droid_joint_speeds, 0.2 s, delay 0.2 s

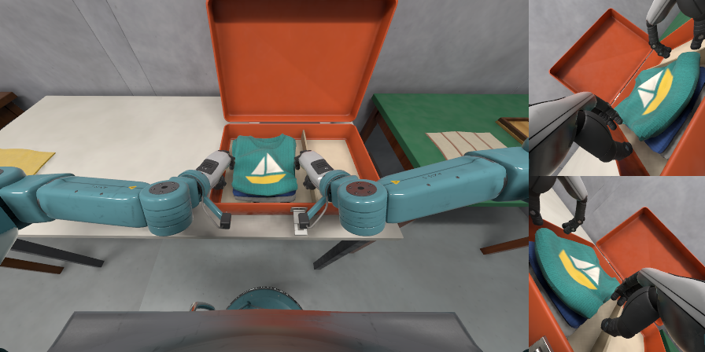R joints 91 43 -108 141 6 -85 91, 461 -107 96, 39 1 -92, 88 28 38, 36, tips 15 21 125, 21 72 126, 4 72 125. L joints 75 44 -92 141 4 -87 79, 461 106 96, 39 -1 -92, -88 28 -38, 35, tips 15 -22 125, 21 -72 126, 4 -72 126. Torso joints 228. Base. Head 0 54. Camera 174 0 491, 58 0 -81, 0 -100 0

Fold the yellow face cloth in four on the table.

[0.19, 0.09, 0.21, 0.00, 0.54, 0.18, -0.10, 0.60, 0.004, -0.009, 0.000, 0.000, 0.011, 0.000, 0.000, 0.012, 0.000, 0.18, 0.05, 0.23, -0.02, 0.57, 0.08, -0.08, 0.60, 0.004, 0.012, 0.000, 0.000, -0.010, 0.000, 0.000, -0.011, 0.000, 0.000, 0.000, 0.000, 0.00, 0.00, 0.00]
